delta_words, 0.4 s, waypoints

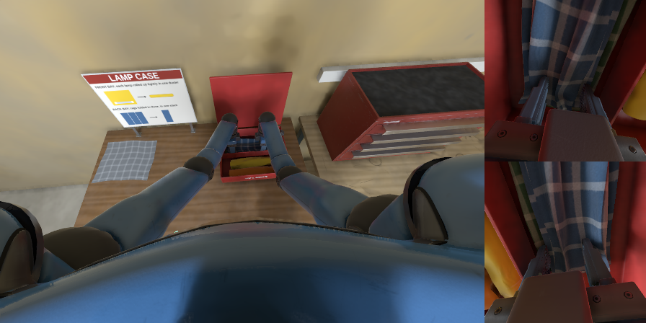R 116 809 519, 0 100 0, -11 0 99, 49. L -59 809 511, 0 100 0, 10 0 -99, 49. Base. Head -6 63. Camera 834, 0 89 46, 100 0 0

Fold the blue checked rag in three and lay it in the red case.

R up 31 tipaway 0 L up 32 tipaway 0 B500500500
